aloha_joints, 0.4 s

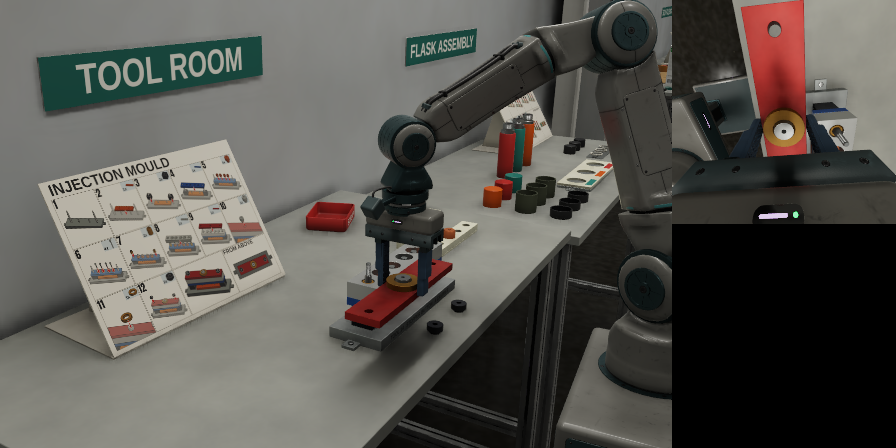R joints 28 16 64 114 -16 60 -42, 426 184 124, -1 0 -100, 100 -9 -1, 58. Torso joints 429. Base. Camera 48 1138 566, 44 -84 -32, -89 -46 0
[0.496, 0.285, 1.114, 1.982, -0.287, 1.052, -0.738, 0.53, 0.429, 0.000, 0.000, 0.000]

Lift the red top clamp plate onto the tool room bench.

[0.122, 0.479, 0.984, 1.860, -0.449, 1.050, -0.444, 0.43, 0.429, 0.000, 0.000, 0.000]
